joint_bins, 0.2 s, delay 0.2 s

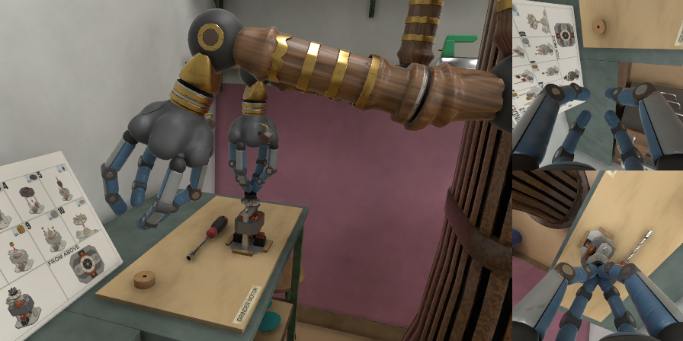R joints -55 -4 24 102 1 -98 43, 455 -38 182, 1 0 -100, 98 -21 1, 7, tips 0 -14 179, 12 0 178, 1 12 178, -12 0 178. L joints -2 -16 12 118 1 -78 36, 520 343 248, 41 10 -91, -64 -68 -36, 43, tips 0 31 179, 31 0 179, 0 -31 179, -31 0 179. Torso joints 777. Base. Camera 199 815 471, 26 -93 -27, -96 -29 4

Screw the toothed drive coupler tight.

134 129 123 128 128 128 200 5 128 128 128 128 128 128 128 128 128 128 128 128 128 128 128 128 128 128 128 56 128 128 128 128 128 128 128 128 128 128 128 128 128 128 128 128
